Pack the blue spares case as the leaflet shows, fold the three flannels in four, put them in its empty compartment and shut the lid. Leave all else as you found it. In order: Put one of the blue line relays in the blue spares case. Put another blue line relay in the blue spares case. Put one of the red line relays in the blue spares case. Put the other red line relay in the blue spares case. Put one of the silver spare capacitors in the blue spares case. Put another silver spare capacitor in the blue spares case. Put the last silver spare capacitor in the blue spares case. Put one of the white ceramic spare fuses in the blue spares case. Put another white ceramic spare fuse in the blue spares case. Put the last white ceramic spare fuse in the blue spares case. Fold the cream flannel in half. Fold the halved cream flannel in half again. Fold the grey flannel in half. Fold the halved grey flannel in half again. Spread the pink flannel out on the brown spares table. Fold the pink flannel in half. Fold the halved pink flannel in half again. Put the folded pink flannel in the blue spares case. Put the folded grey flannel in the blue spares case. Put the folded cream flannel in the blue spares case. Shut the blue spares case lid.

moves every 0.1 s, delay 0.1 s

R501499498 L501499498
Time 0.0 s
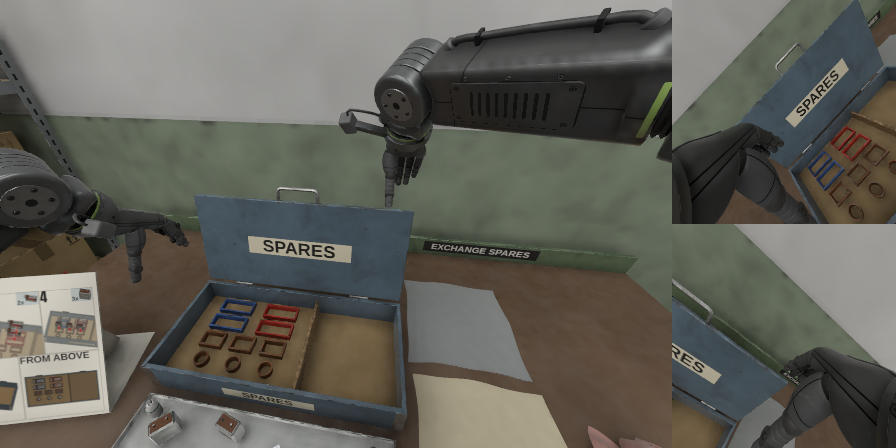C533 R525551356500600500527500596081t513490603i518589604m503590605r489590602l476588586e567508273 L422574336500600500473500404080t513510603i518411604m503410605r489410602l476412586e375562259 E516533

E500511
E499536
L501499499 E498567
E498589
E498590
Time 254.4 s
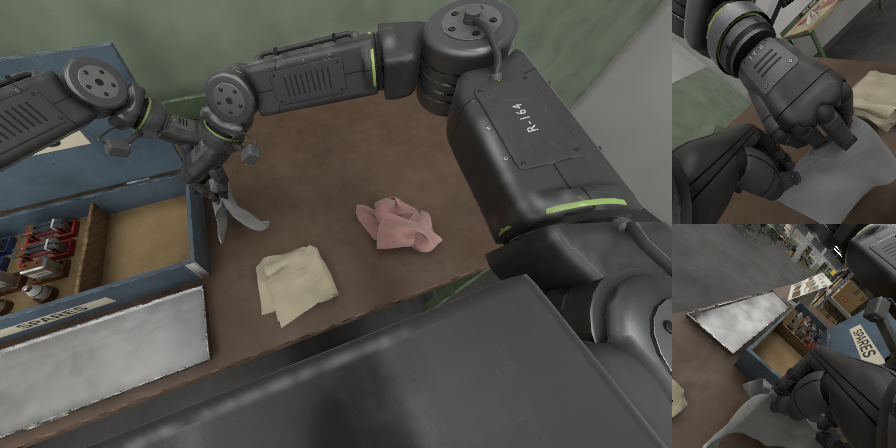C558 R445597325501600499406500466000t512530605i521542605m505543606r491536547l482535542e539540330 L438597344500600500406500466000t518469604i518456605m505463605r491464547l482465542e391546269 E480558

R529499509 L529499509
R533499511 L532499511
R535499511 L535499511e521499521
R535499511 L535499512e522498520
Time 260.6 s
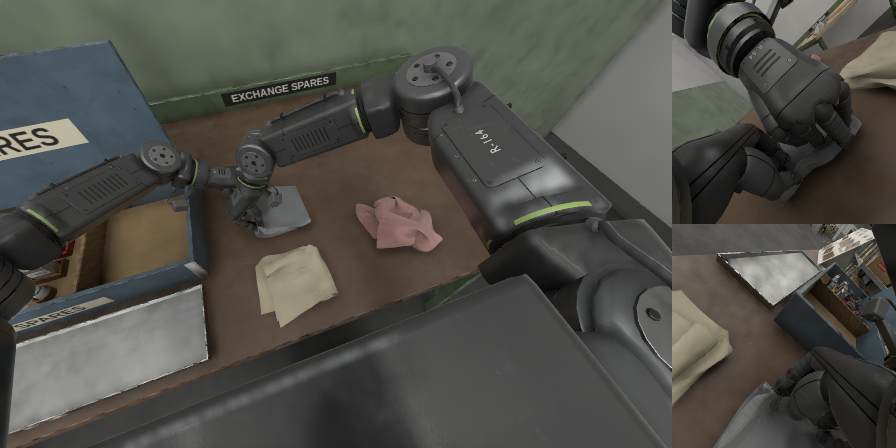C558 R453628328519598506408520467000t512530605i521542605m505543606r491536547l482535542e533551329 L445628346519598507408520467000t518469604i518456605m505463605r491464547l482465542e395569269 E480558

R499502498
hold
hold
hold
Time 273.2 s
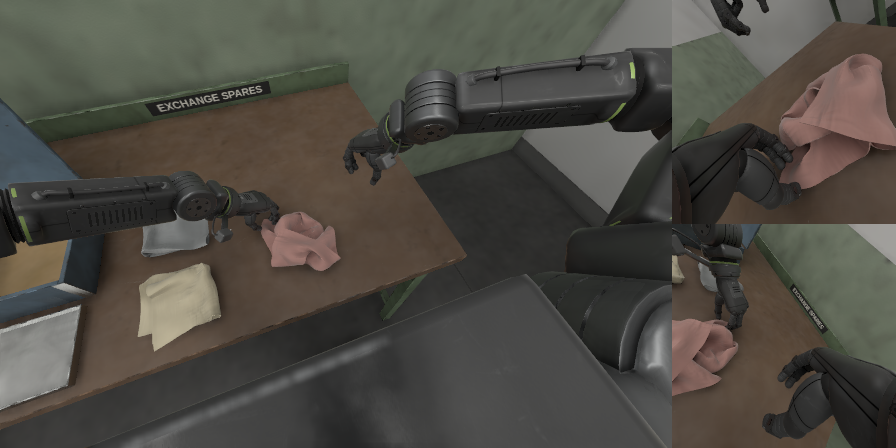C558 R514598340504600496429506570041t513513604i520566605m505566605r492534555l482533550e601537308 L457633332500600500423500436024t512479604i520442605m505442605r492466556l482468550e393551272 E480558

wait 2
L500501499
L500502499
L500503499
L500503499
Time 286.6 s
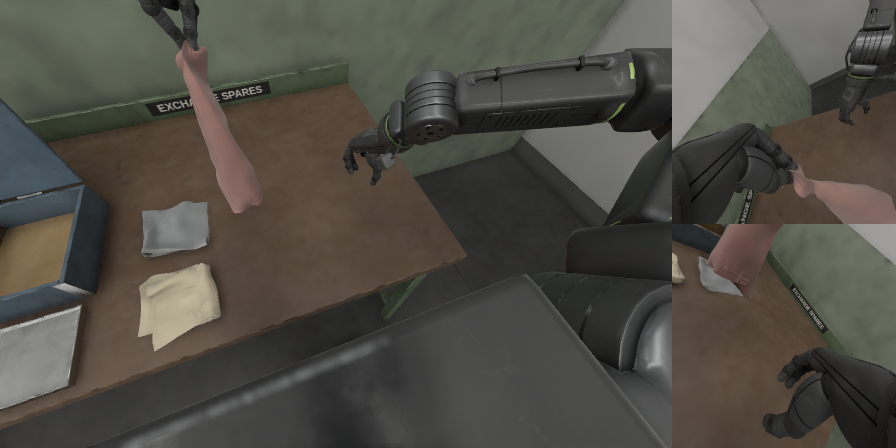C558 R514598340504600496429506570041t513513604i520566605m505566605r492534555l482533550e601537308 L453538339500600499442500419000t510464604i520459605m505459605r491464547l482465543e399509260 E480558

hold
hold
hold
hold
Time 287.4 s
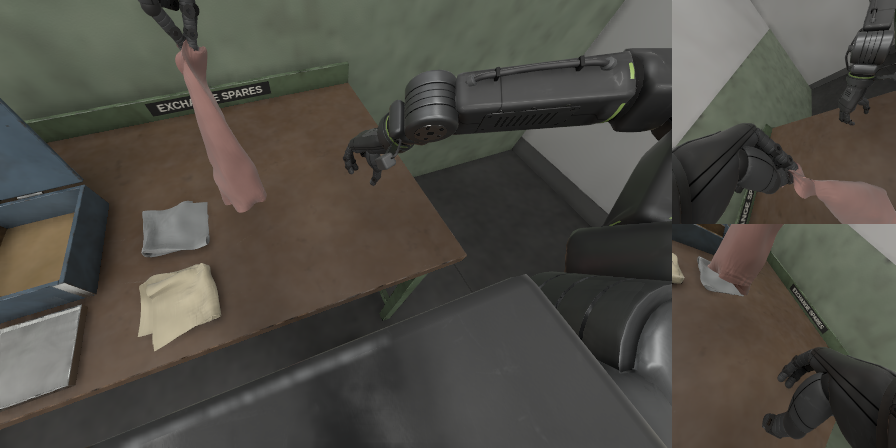C558 R514598340504600496429506570041t513513604i520566605m505566605r492534555l482533550e601537308 L453538339500600499442500419000t510464604i520459605m505459605r491464547l482465543e399509260 E480558

hold
hold
hold
hold
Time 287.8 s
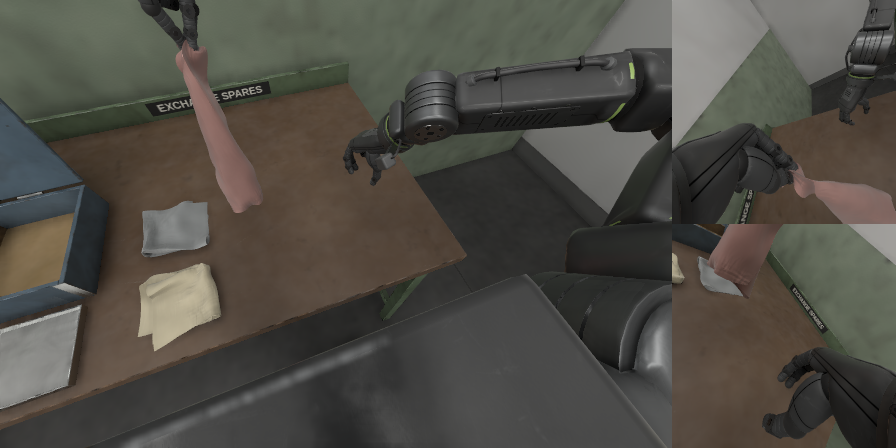C558 R514598340504600496429506570041t513513604i520566605m505566605r492534555l482533550e601537308 L453538339500600499442500419000t510464604i520459605m505459605r491464547l482465543e399509260 E480558

hold
hold
hold
hold
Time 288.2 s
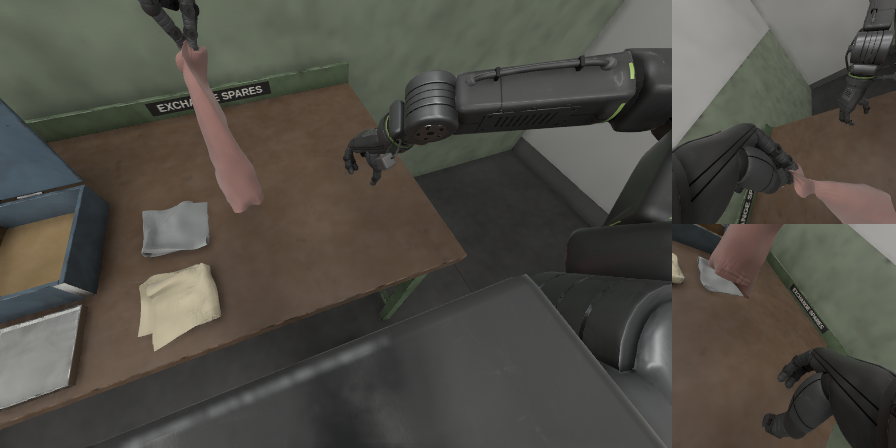C558 R514598340504600496429506570041t513513604i520566605m505566605r492534555l482533550e601537308 L453538339500600499442500419000t510464604i520459605m505459605r491464547l482465543e399509260 E480558

hold
hold
hold
hold
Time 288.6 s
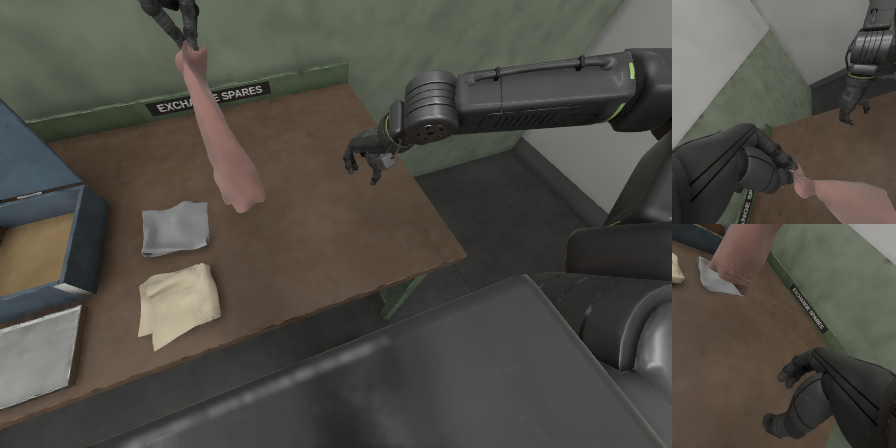C558 R514598340504600496429506570041t513513604i520566605m505566605r492534555l482533550e601537308 L453538339500600499442500419000t510464604i520459605m505459605r491464547l482465543e399509260 E480558

hold
hold
hold
hold
hold
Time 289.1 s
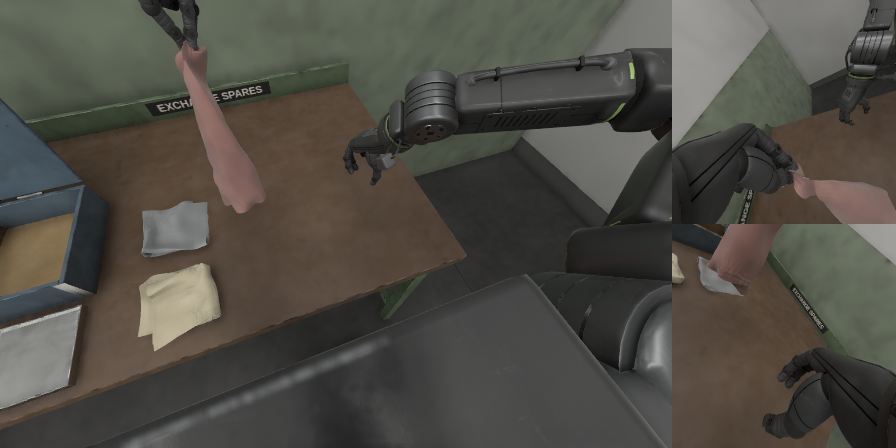C558 R514598340504600496429506570041t513513604i520566605m505566605r492534555l482533550e601537308 L453538339500600499442500419000t510464604i520459605m505459605r491464547l482465543e399509260 E480558

hold
hold
hold
hold
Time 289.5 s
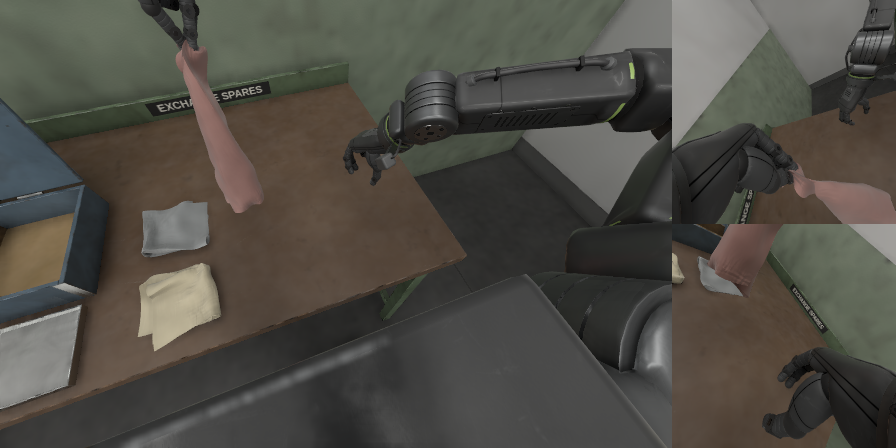C558 R514598340504600496429506570041t513513604i520566605m505566605r492534555l482533550e601537308 L453538339500600499442500419000t510464604i520459605m505459605r491464547l482465543e399509260 E480558

hold
hold
hold
hold
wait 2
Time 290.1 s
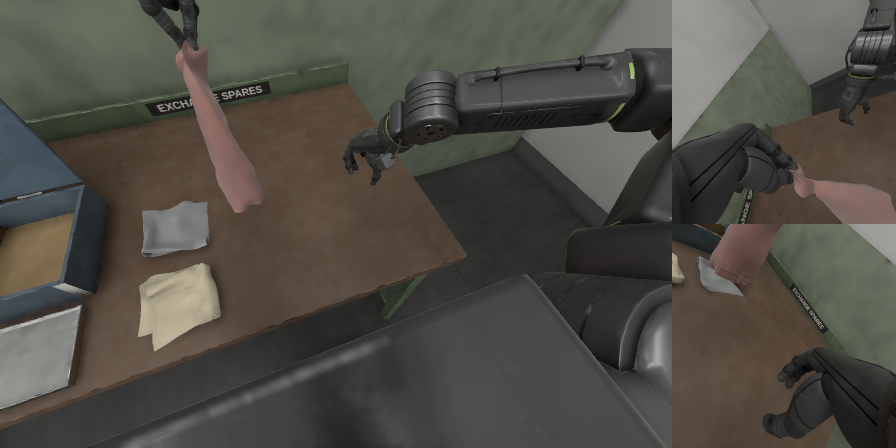C558 R514598340504600496429506570041t513513604i520566605m505566605r492534555l482533550e601537308 L453538339500600499442500419000t510464604i520459605m505459605r491464547l482465543e399509260 E480558

hold
hold
hold
hold
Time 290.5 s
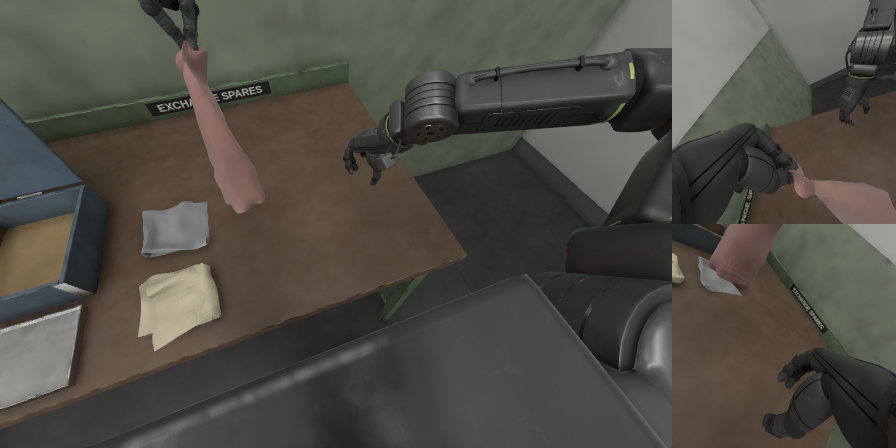C558 R514598340504600496429506570041t513513604i520566605m505566605r492534555l482533550e601537308 L453538339500600499442500419000t510464604i520459605m505459605r491464547l482465543e399509260 E480558

hold
hold
hold
R499499501500497501500
R498498504501494502500
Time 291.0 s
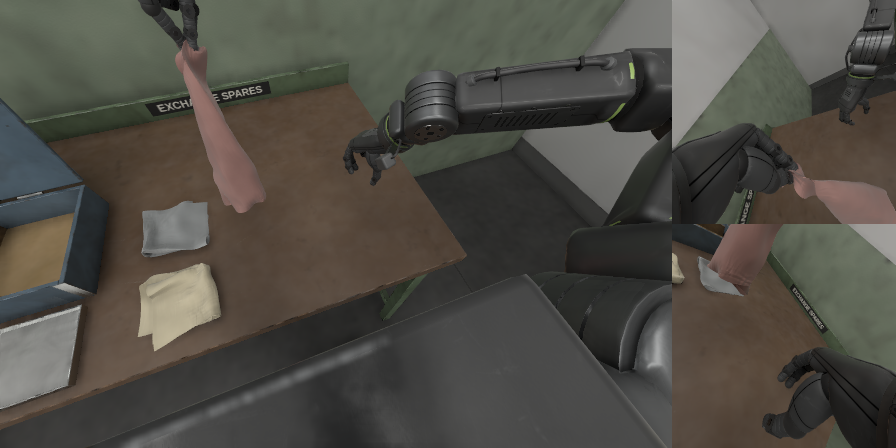C558 R514598340504600496429506570041t513513604i520566605m505566605r492534555l482533550e601537308 L453538339500600499442500419000t510464604i520459605m505459605r491464547l482465543e399509260 E480558

R496498508501489504500
R495497511501486505500
R494497514501482506500
R494496516501480507500
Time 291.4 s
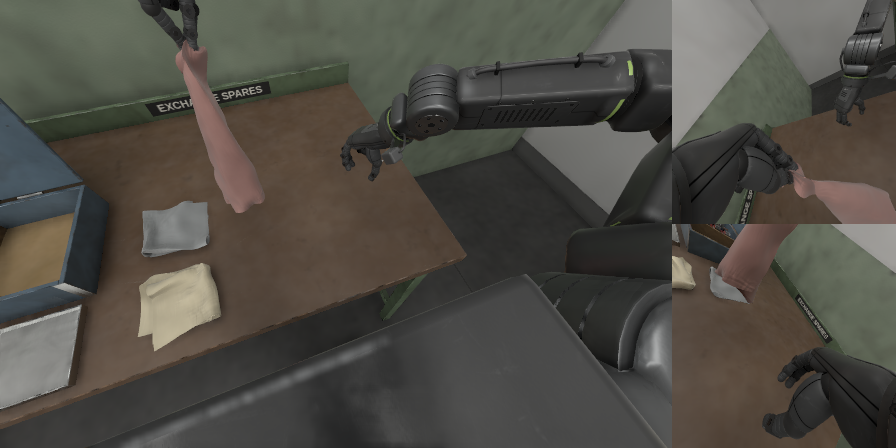C558 R512598343500600497421502561041t513513604i520566605m505566605r492534555l482533550e601538308 L453538339500600499442500419000t510464604i520459605m505459605r491464547l482465543e399509260 E480558

R493495517501479508500
R493495518501479509500
R492496518502478509500
R493496519502478509500
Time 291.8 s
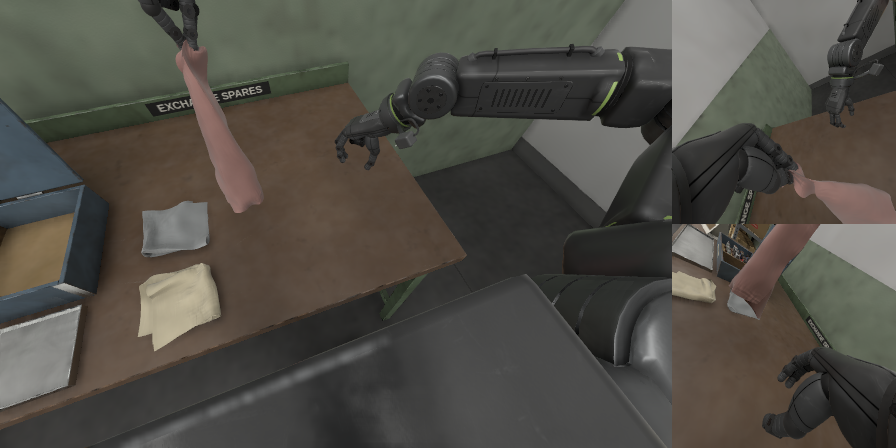C558 R510596348493600496409495541041t513513604i520566605m505566605r492534555l482533550e601539309 L453538339500600499442500419000t510464604i520459605m505459605r491464547l482465543e399509260 E480558

R492496519502478508500
R492496518502478508500
R492496518501478508500
R492495518502478509500
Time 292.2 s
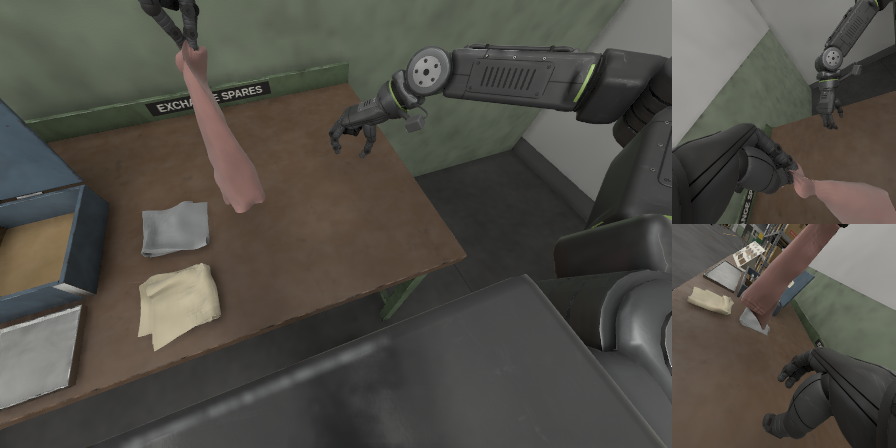C558 R507595355485599495403486517041t513513604i520566605m505566605r492534555l482533550e597543312 L453538339500600499442500419000t510464604i520459605m505459605r491464547l482465543e399509260 E480558

R492495518501478509500e478512517
R492496517502478509500e475511518
R492496518502478508500
R492496518502478508500
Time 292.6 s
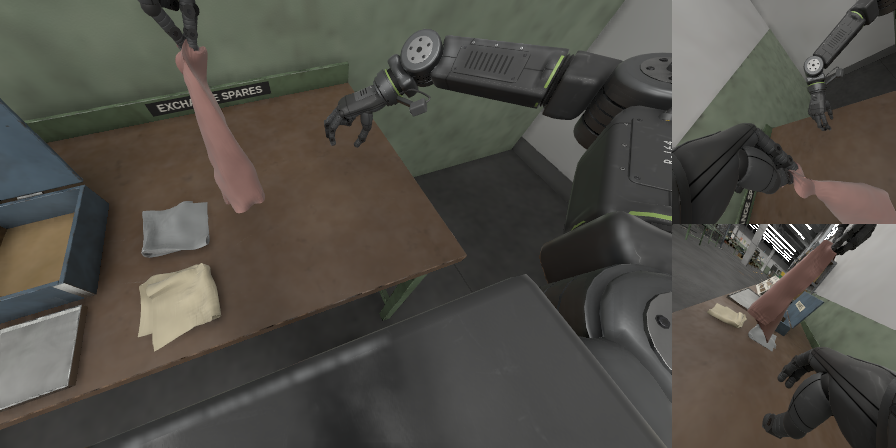C558 R505594361477597491403476492041t513513604i520566605m505566605r492534555l482533550e591547318 L453538339500600499442500419000t510464604i520459605m505459605r491464547l482465543e399509260 E480558

R492496518501478508500
R492496517501479508500
R492496515501481508500
R493497513501483507500e461505514
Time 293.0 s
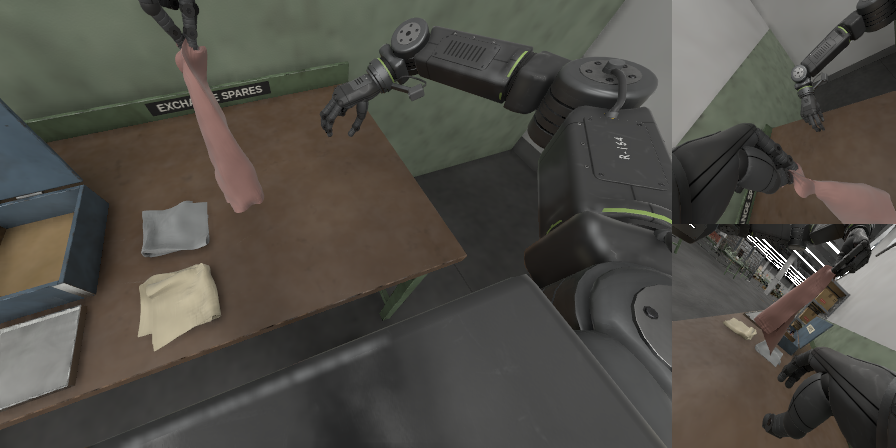C558 R502593367471595486411468469041t513513604i520566605m505566605r492534555l482533550e580551324 L453538339500600499442500419000t510464604i520459605m505459605r491464547l482465543e399509260 E480558

R493499508501486505500e464494513
R496498506501490503500e469482509 Le501500502
R498498504e478481505
hold
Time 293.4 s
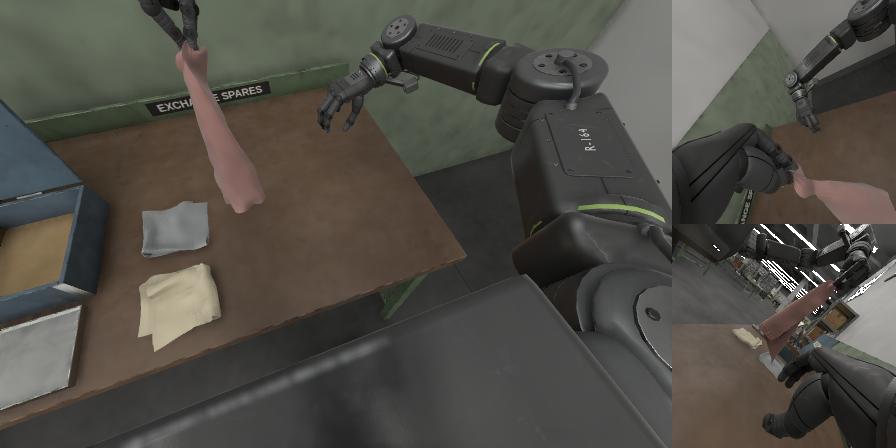C558 R500593370468593481419463455041t513513604i520566605m505566605r492534555l482533550e569550328 L453538339500600499442500419000t510464604i520459605m505459605r491464547l482465543e399509260 E480558

R500498500501500500500
L500499499
hold
hold
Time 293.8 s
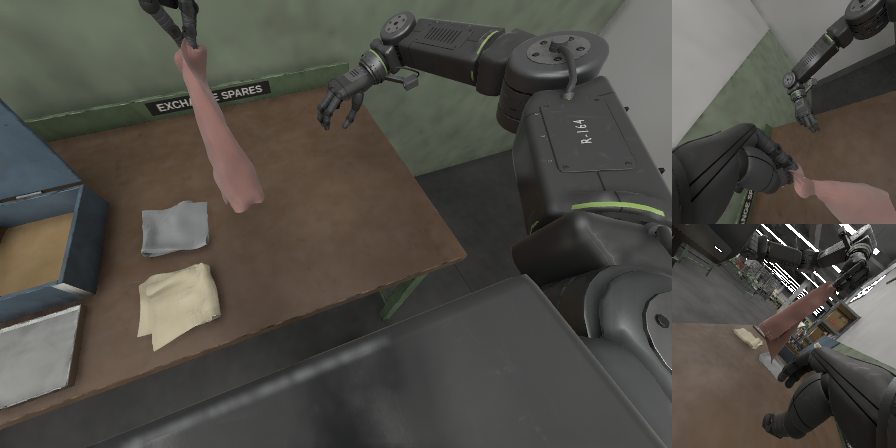C558 R500592371467593482419463454041t513513604i520566605m505566605r492534555l482533550e566546328 L453537339500600499442500419000t510464604i520459605m505459605r491464547l482465543e399509260 E480558

hold
hold
hold
hold
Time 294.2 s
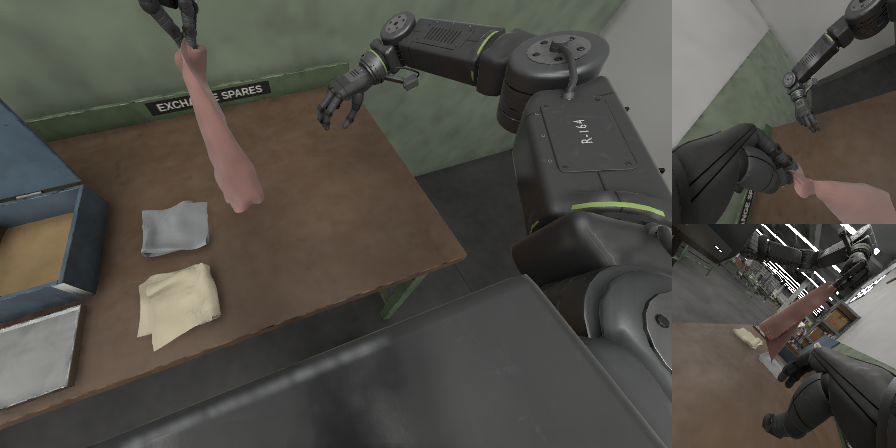C558 R500592371467593482419463454041t513513604i520566605m505566605r492534555l482533550e566546328 L453537339500600499442500419000t510464604i520459605m505459605r491464547l482465543e399509260 E480558

hold
L501499498500502500500
L502500497500505500500
L504501496500509500500
L505501495501512500500
L506501495500515500500
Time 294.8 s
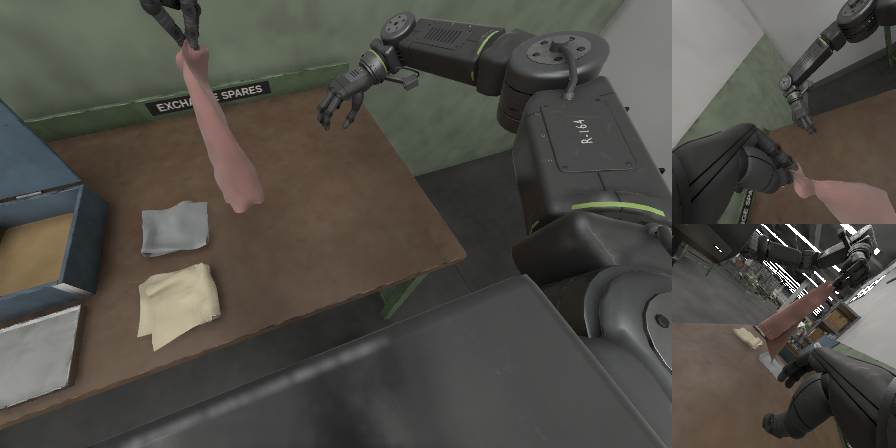C558 R500592371467593482419463455041t513513604i520566605m505566605r492534555l482533550e566546328 L454538338500600500435500424000t510464604i520459605m505458605r491464547l482465543e399510261 E480558

L507502494500517500500
L508502494500518500500
L509502493500518500500
L509502493500518500500e503507510
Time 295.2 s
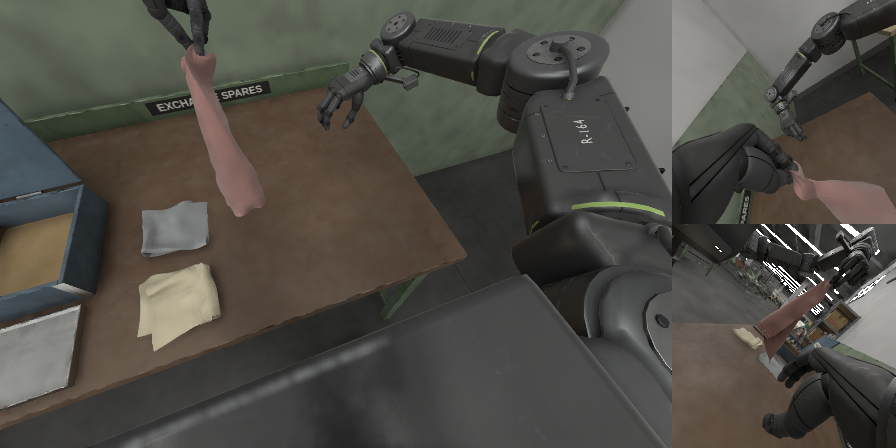C558 R500592371468593482419463455041t513513604i520566605m505566605r492534555l482533550e567546328 L457538337500600500423500436000t510464604i520459605m505458605r491464547l482465543e399513263 E480558

L508502493500518500500e504507510
L508502493500518500500e505507511
L508502494500518499500e506509513
L508502494500519500500e507508512
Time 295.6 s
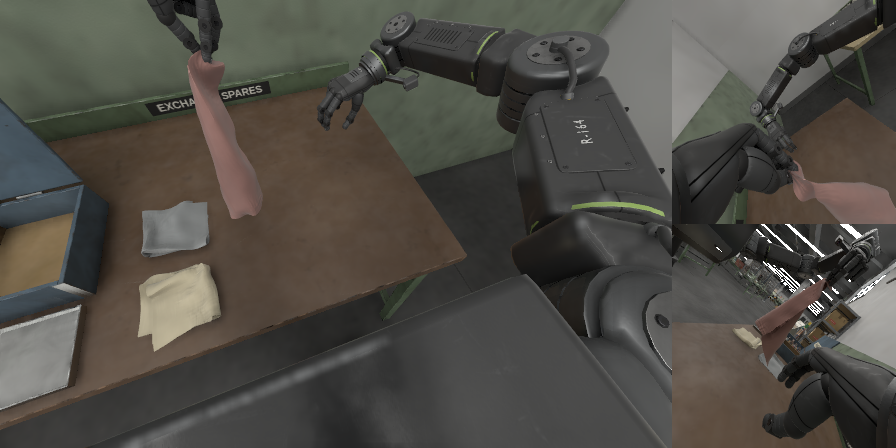C558 R500592371468593482419463455041t513513604i520566605m505566605r492534555l482533550e566546328 L459539335499600500412499452000t509464604i520460605m505458606r491464547l482465543e399515266 E480558

L508502494500519500500
L508502493500519500500
L509502493500518500500
L508502493500518500500e509504511
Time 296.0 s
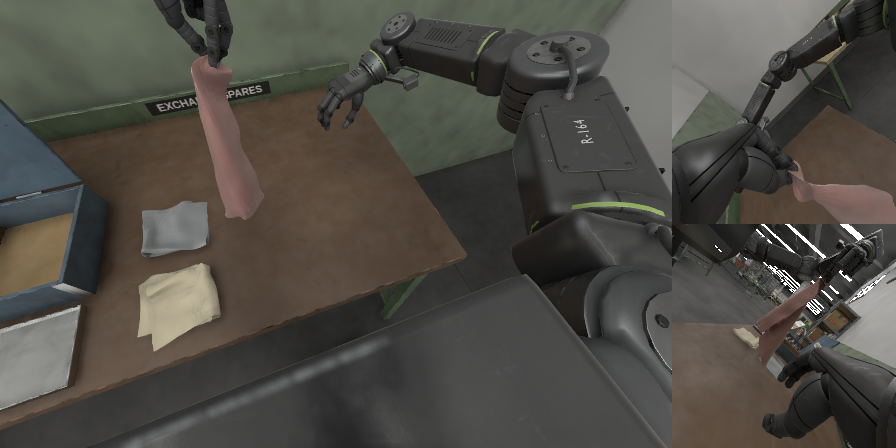C558 R500592371467593482419463454041t513513604i520566605m505566605r492534555l482533550e566546328 L462540333500600500403500475000t509464604i520460605m505457606r491464547l482465543e402518270 E480558

L508502494500518500500e511501510
L508502494500518500500e512496508
L508502493500518500500e515488505
L509502493500519500500e519479501
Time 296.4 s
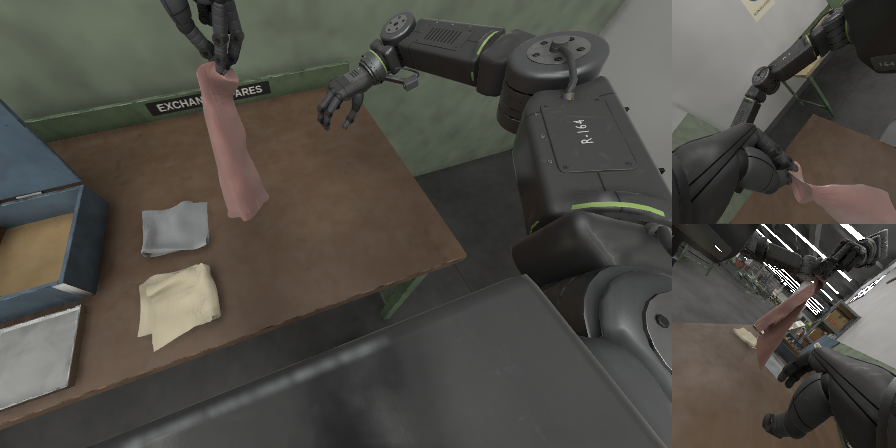C558 R500592371468593482419463455041t513513604i520566605m505566605r492534555l482533550e567546328 L465541332500600500400500493000t509464604i520460605m506457606r491464547l482465543e404518272 E480558

L508501493500519500500e524470498
L508501493500518500500e529465495
L506501494500514500500e526471496
L504501495501509500500e517483498
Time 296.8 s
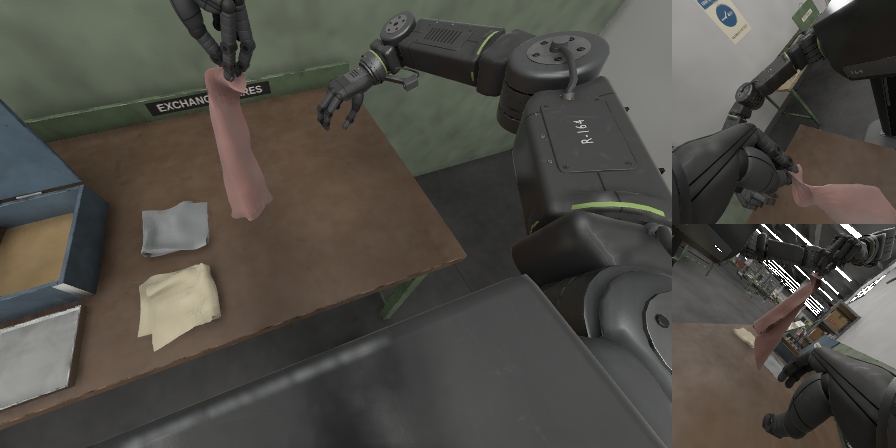C558 R500592371467593482419463454041t513513604i520566605m505566605r492534555l482533550e566546328 L468542330500600500401500514000t509464604i520461605m506457606r491464547l482465543e411509271 E480558

L502501496501505500500e508494500
L501501497
hold
L500500498
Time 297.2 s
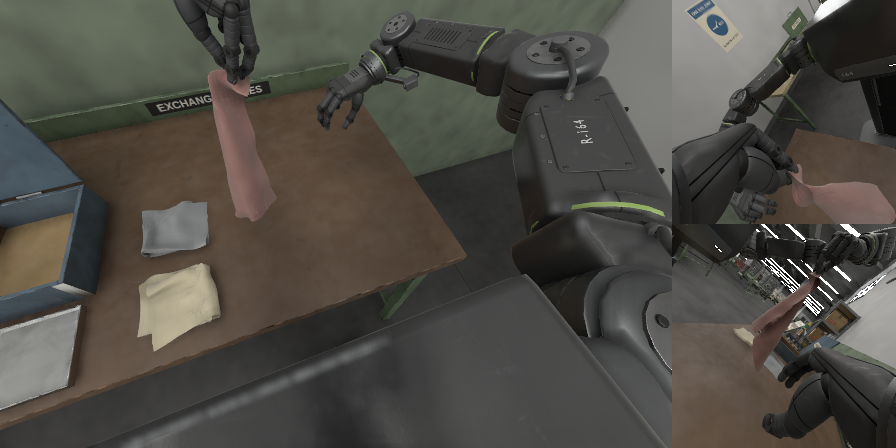C558 R500592371467593482419463455041t513513604i520566605m505566605r492534555l482533550e566546328 L469542330500600500402499520000t508464604i520461605m506457606r491464547l482465543e415505270 E480558

hold
hold
hold
hold
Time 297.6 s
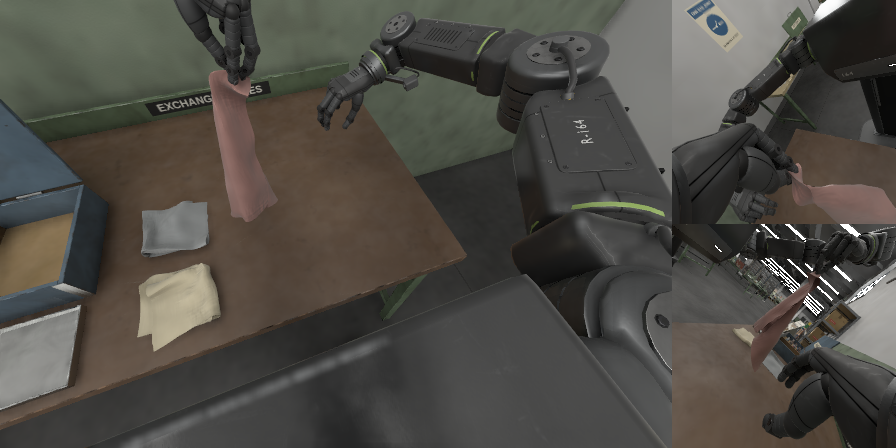C558 R500592371467593482419463454041t513513604i520566605m505566605r492534555l482533550e566546328 L469542329499600500402499520000t508464604i520461605m506457606r491464547l482465543e415505270 E480558

hold
hold
hold
hold
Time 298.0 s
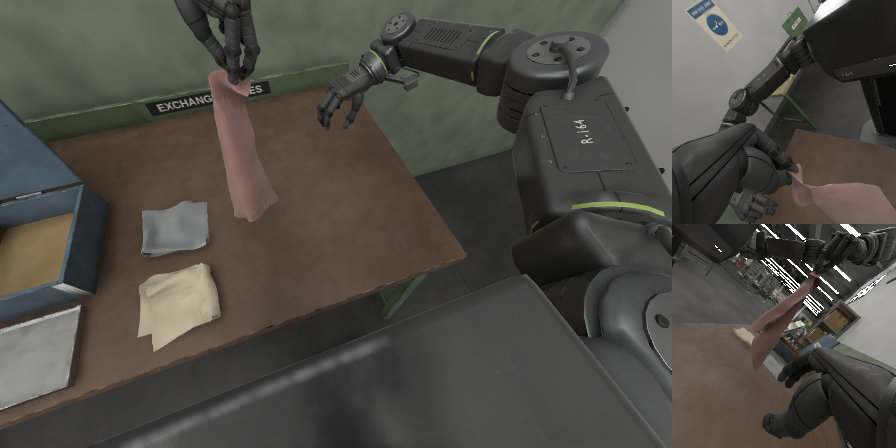C558 R500592371467593482419463455041t513513604i520566605m505566605r492534555l482533550e566546328 L469542329499600500402499520000t508464604i520461605m506457606r491464547l482465543e415505270 E480558

hold
hold
hold
hold
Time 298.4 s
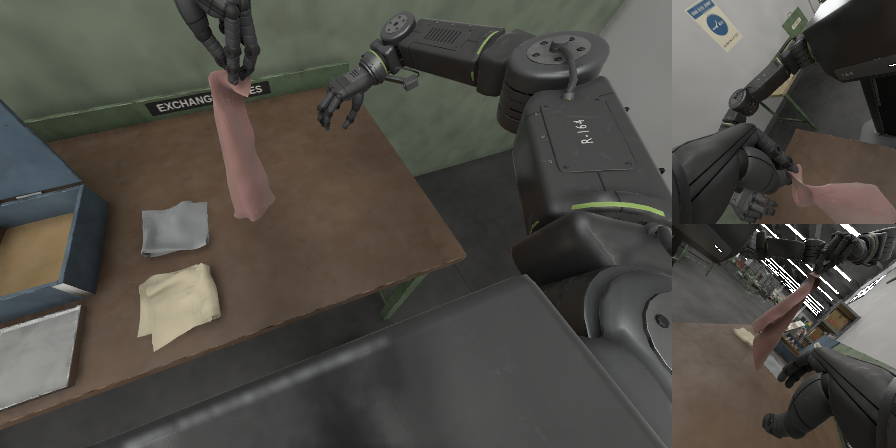C558 R500592371467593482419463455041t513513604i520566605m505566605r492534555l482533550e566546328 L469542329499600500402499520000t508464604i520461605m506457606r491464547l482465543e415505270 E480558

hold
hold
hold
hold
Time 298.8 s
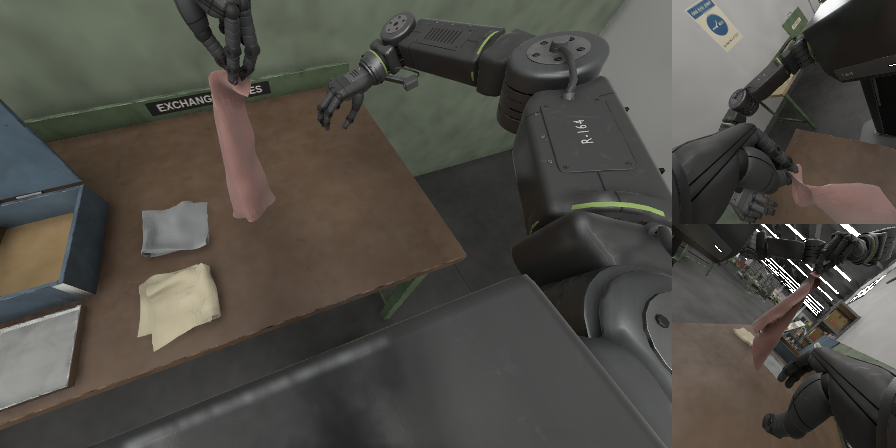C558 R500592371467593482419463455041t513513604i520566605m505566605r492534555l482533550e566546328 L469542329499600500402499520000t508464604i520461605m506457606r491464547l482465543e415505270 E480558

hold
hold
hold
hold
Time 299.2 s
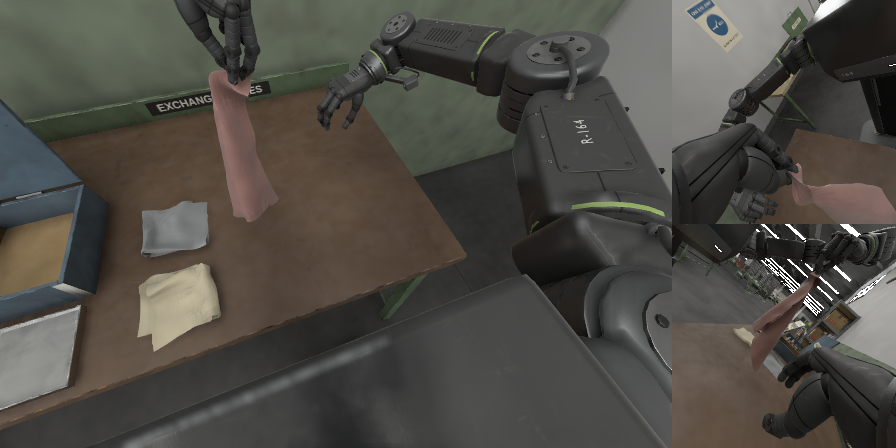C558 R500592371467593482419463455041t513513604i520566605m505566605r492534555l482533550e566546328 L469542329499600500402499520000t508464604i520461605m506457606r491464547l482465543e415505270 E480558

hold
hold
hold
hold
hold
